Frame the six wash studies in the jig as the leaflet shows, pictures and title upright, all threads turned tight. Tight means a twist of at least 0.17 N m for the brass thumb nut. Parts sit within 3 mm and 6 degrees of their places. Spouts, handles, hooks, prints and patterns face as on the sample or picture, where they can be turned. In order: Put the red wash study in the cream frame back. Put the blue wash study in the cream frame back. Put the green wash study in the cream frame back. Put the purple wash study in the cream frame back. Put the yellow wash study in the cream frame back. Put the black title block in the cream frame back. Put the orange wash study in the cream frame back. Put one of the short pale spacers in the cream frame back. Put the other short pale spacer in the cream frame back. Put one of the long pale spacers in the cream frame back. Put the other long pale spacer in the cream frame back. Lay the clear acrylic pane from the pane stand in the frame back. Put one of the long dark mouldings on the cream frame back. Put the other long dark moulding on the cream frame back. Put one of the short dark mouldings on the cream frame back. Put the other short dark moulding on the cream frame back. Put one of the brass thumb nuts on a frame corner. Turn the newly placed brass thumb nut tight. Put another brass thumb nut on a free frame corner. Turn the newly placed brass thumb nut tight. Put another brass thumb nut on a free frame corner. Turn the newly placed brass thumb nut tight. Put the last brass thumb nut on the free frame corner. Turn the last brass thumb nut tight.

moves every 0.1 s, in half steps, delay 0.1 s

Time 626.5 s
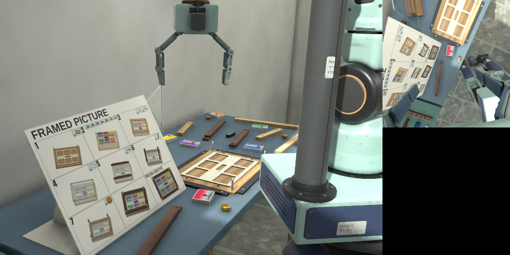C516 R506543496500600501599500513138e575445450

hold
R503502507500506500500
R510504518500514500500
R521516537500530500500
R532532555500546500460
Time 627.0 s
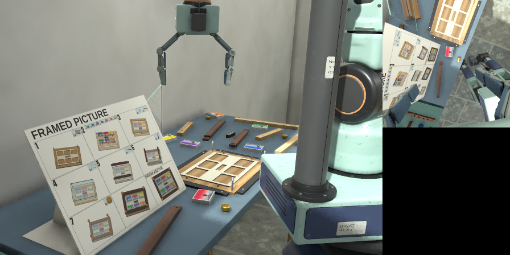C516 R508544500500600501600500502138e575446451

R536554560498550500460
R529574549500540500460
R518586529500524500460
R508590511500510500460
